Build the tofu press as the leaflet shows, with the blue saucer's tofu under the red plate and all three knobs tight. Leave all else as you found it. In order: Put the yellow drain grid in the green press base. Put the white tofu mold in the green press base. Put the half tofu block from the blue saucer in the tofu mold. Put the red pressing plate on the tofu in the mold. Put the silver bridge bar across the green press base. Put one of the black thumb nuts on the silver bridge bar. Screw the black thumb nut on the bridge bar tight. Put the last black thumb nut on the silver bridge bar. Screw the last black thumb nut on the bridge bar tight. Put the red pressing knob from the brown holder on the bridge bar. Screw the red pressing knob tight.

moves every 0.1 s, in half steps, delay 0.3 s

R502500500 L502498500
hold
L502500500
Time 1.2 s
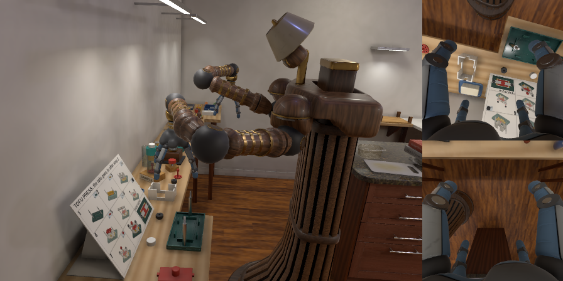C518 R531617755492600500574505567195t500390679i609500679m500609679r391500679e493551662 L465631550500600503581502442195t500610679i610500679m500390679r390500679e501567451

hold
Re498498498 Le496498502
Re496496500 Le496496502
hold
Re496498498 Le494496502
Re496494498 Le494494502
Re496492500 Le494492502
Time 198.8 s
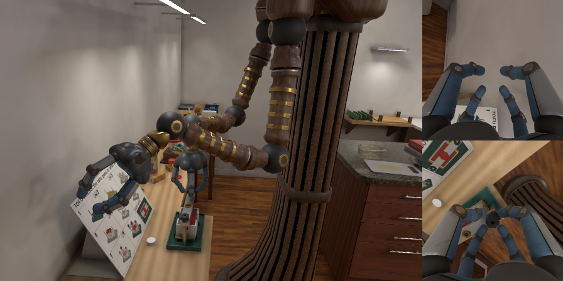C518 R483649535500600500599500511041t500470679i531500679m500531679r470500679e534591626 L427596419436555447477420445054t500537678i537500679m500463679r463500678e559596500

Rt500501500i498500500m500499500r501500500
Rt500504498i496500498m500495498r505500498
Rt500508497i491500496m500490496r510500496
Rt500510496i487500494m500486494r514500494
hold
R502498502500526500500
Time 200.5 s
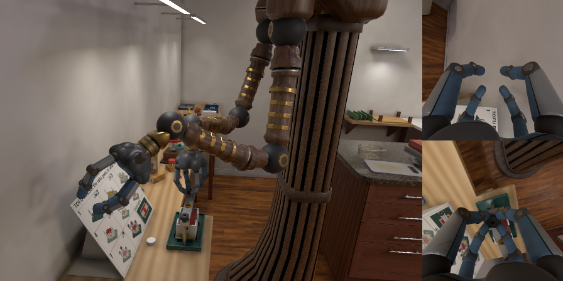C518 R483649535500600500523499403028t500477679i524500679m501525679r476501679e540592622 L427596419436555447477420445054t500537678i537500679m500463679r463500678e559596500

R500496502500598500500
R500496502500598500500i487502494m497487493r512498494
R500496502500598500500
R500496502500598500500
R500496502500598502500
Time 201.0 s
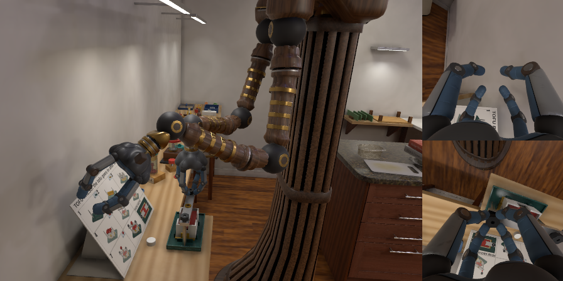C518 R483649535500600500436500424028t500477679i524499679m501525679r476500679e542592621 L427596419436555447477420445054t500537678i537500679m500463679r463500678e559596500

R500496504500598502500
R500496504500598500500
R500496504500598500500
R500496504500598500500
R502496504500598502500
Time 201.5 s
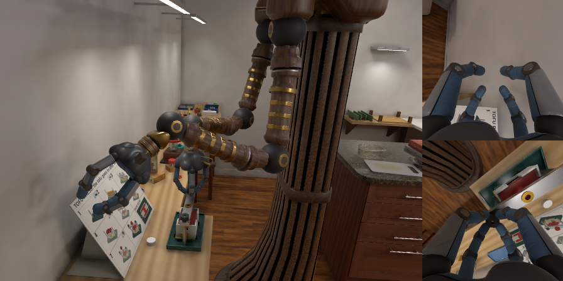C518 R483649535500600500400500506028t500477679i524500679m500524679r476500679e544592619 L427596419436555447477420445054t500537678i537500679m500463679r463500678e559596500

R502496504500598502500e513498485
R502496504500598500500
R502496504500598500500
R502496504502598500500t500510495i488502494m497488494
R502496504502598500500
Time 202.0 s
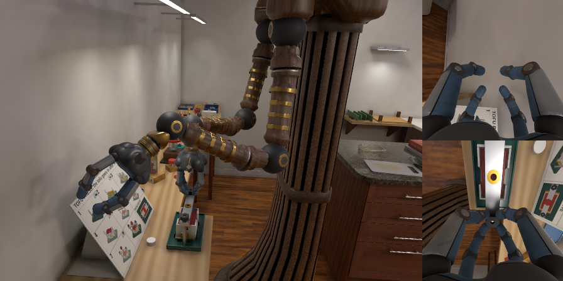C518 R483649535500600500446501584028t500477679i524500679m500524679r476499679e548592616 L427596419436555447476420445054t500537678i537500679m500463679r463500678e559596500

R502496504500598502500
R502496504500590502500
R504496504500556500500
hold
R502496502502502500500
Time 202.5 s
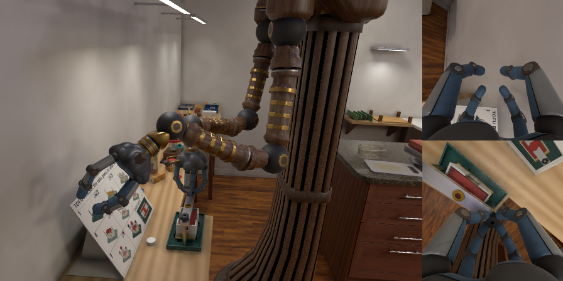C518 R483649535500600500534500594028t500477679i523500679m499524679r475499679e550592615 L427596419436555447476420445054t500537678i537500679m500463679r463500678e559596500

Ri489501495m499488495
hold
Rt500507496i492500496m500491496r510500495
Rt500502499i497500499m500497499r503500499
R504498502t500499500i501500500m500500499r499500500
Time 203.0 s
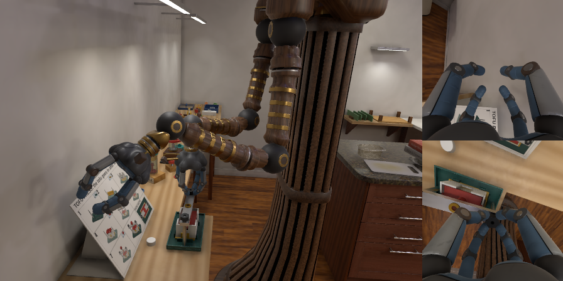C518 R483649535500600500549500587028t500477679i523500679m499525679r475499679e550592614 L427596419436555447476420445054t500537678i537500679m500463679r463500678e559596500

Rt500499500i501500500m500501500r499500500
R504498502500492500500t500499500i502500500m500502500r498500500
R502498502500458500500t500498500i502500500m500502500r498500500
R502498502500422500500t500494499i505500499m500505499r495500499
R502500502500406500500t500494499r496501499
R502500502498402500500t500497500i504500500
R504498502498402500500m501501500r499501500
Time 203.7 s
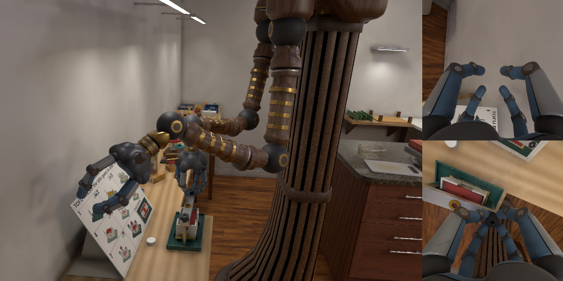C518 R483649535500600501520499598036t500472679i527500679m499528679r472499679e549592615 L427596419436555447477420445054t500537678i537500679m500463679r463500678e559596500

R504498502500402500500
R502498502500402500500
R502498502500402500500
R502498502500404500500
R502498502500404500500
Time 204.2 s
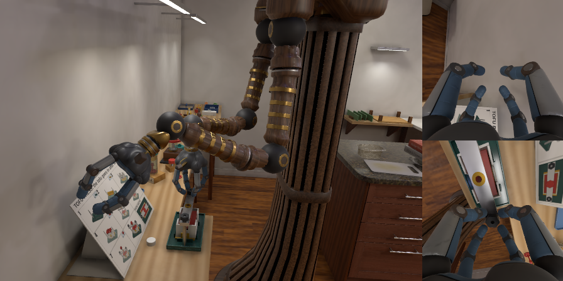C518 R483649535500600500441500580042t500469679i531500679m500531679r469500679e547592617 L427596419436555447476420445054t500537678i537500679m500463679r463500678e559596500

R502498502500402500500
R502498502500402500500
R502498502500402500500
R502498502500402500500
R502498502500404500500
